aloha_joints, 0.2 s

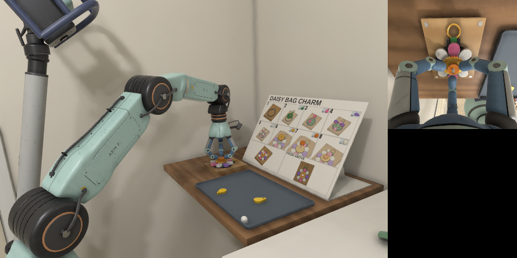R joints -25 34 57 -6 76 149, 573 246 43, 1 0 -100, -56 -83 -1, 28, tips 0 -22 132, 19 10 132, -19 11 132. Torso joints 63. Base. Camera 27 -596 390, 45 87 -22, 88 -47 -7
[-0.432, 0.588, 0.993, -0.105, 1.335, 2.605, 0.20, 0.000, -0.022, 0.132, 0.019, 0.010, 0.132, -0.019, 0.011, 0.132, 0.063, 0.000, 0.000, 0.000]

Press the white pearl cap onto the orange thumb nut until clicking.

[-0.409, 0.442, 1.204, -0.098, 1.168, 2.579, 0.20, 0.000, -0.022, 0.132, 0.019, 0.010, 0.132, -0.020, 0.011, 0.132, 0.063, 0.000, 0.000, 0.000]
